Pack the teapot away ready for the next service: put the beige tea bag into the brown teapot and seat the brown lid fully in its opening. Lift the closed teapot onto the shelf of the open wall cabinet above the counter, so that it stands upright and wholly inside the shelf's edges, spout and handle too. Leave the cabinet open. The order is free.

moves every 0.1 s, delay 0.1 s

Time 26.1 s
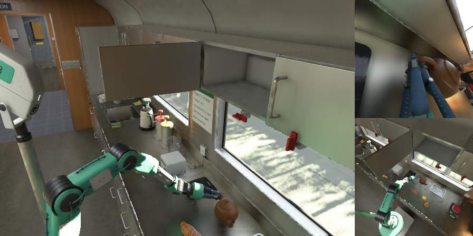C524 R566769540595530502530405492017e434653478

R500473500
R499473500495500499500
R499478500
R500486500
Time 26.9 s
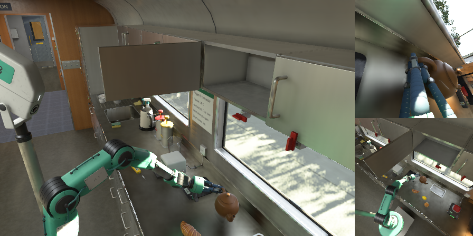C524 R566757540595530502530405496018e431646474

hold
R498494498
R495487496497499499500
R491476492496498499500
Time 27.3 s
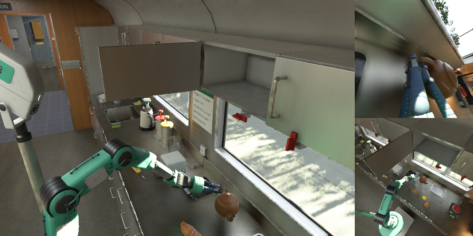C524 R566757540595530502530405497018e430645474

R488468489496498500500
R486461486496498500500
R484456484496498500500
R482453482495497500500
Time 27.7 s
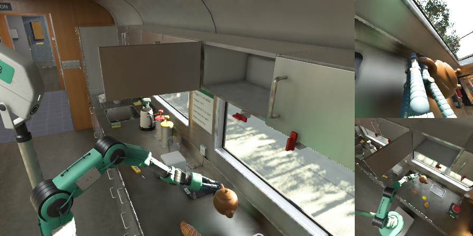C524 R561745536595530505530405499018e423636466

R481451482496497500500
R481451482496497500500
R481451481496497499500
R481452480496496499500
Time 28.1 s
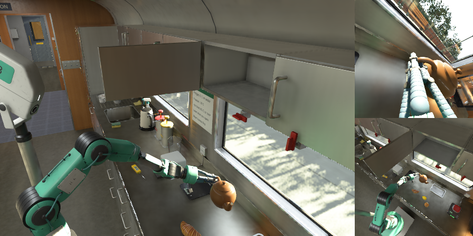C524 R554728530595531508531405501018e410624453

R480452479496496500500
R478453479496496500500
R477453479496495499500
R477455478496495499500
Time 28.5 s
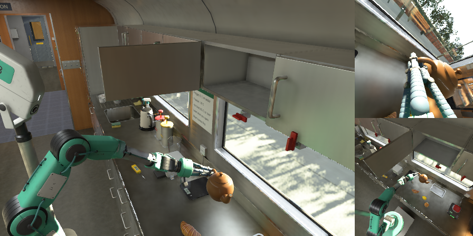C524 R545706520594531514531405505019e395614437

R477455476496495499500
R476456477497495499500
R475457476497494499500
R474458475496494499500
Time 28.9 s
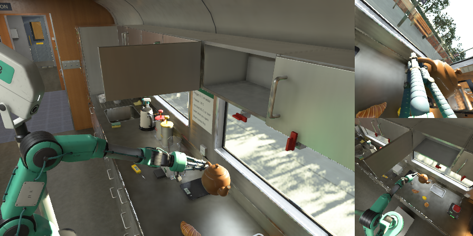C524 R534688511592531522530405509019e378608422

R473458474496494499500
R473460474497494499500
R473461473497493499500e455495474
R472462473497493499500
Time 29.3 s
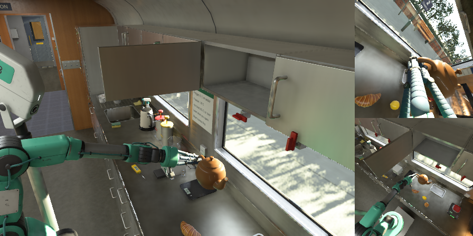C524 R523671500590532531530405512019e358605408

R471463472497493498500
R475470476497494498500
R484478483497496498500
R491486490497497499500
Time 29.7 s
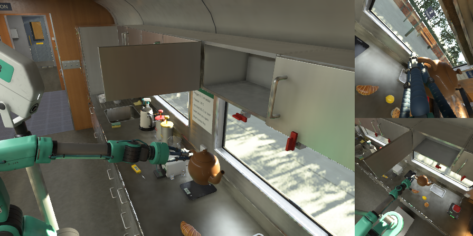C524 R511656489586531540528405515019e339603399

R493488493
R492486492497498498500
R492487492497497499500
R489484490497497500500e481508501
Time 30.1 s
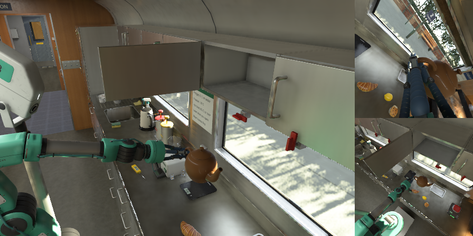C524 R507651486585531543526405517019e332599399

R484474484497496500500e469517502
R476464478497493500500
R472445471496491499500
R475450473496491498500
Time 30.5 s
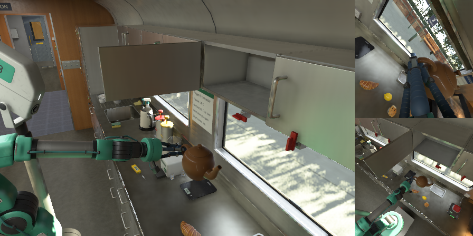C524 R501642481580532550526405517019e322604400

R486454484497492498500
R485449486498491498500
R487445488498490497500
R493446492498490497500
